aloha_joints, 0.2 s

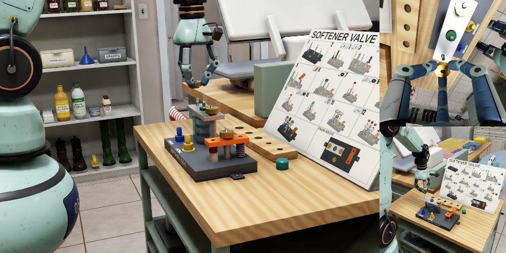R joints -22 8 114 -3 51 -153, 375 149 163, 0 0 -100, -100 7 0, 23, tips 0 -19 145, 17 10 146, -18 10 146. Torso joints 286. Base. Camera 174 -890 340, 16 95 -26, 98 -19 -5
[-0.378, 0.145, 1.997, -0.058, 0.881, -2.663, 0.16, 0.000, -0.019, 0.145, 0.017, 0.010, 0.146, -0.018, 0.010, 0.146, 0.286, 0.000, 0.000, 0.000]

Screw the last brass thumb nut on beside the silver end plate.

[-0.370, 0.163, 2.024, -0.060, 0.835, -2.678, 0.06, 0.000, -0.013, 0.143, 0.008, 0.005, 0.142, -0.009, 0.005, 0.142, 0.286, 0.000, 0.000, 0.000]
